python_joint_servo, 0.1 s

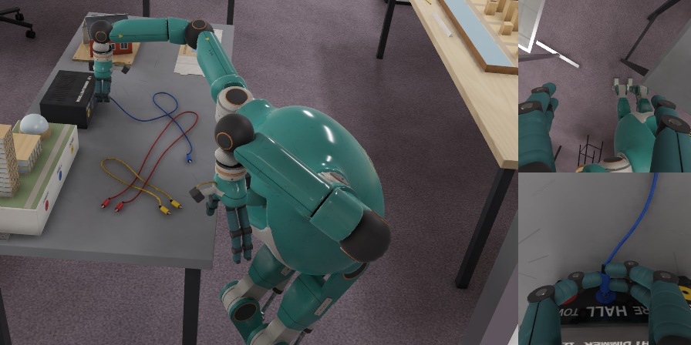R joints 110 124 -94 81 -72 86 98, 333 -677 916, -1 0 -100, 47 88 -1, 4, tips 0 -11 128, 12 8 130, -12 11 131. L joints 156 93 -86 113 -52 111 -32, 370 277 1121, 0 0 -100, 0 -100 0, 126, tips 0 75 145, 12 -74 147, -12 -74 147. Torso joints 373. Base. Camera 837 1115 1951, -44 -69 -58, -88 47 10
right.servo_j([1.913, 2.172, -1.635, 1.412, -1.259, 1.498, 1.702])
right.gripper.move(0.004)
right.move_thumb(0.000, -0.011, 0.128)
right.move_index(0.012, 0.008, 0.130)
right.move_middle(-0.012, 0.011, 0.131)
left.servo_j([2.721, 1.626, -1.508, 1.964, -0.903, 1.937, -0.558])
left.gripper.move(0.126)
left.move_thumb(0.000, 0.075, 0.145)
left.move_index(0.012, -0.074, 0.147)
left.move_middle(-0.012, -0.074, 0.147)
torso.move(0.373)
base.move(0.000, 0.000, 0.000)

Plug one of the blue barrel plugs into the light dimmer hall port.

right.servo_j([1.909, 2.147, -1.633, 1.380, -1.256, 1.497, 1.693])
right.gripper.move(0.000)
right.move_thumb(0.000, 0.010, 0.111)
right.move_index(0.012, -0.010, 0.117)
right.move_middle(-0.012, -0.010, 0.117)
left.servo_j([2.720, 1.624, -1.509, 1.963, -0.903, 1.937, -0.558])
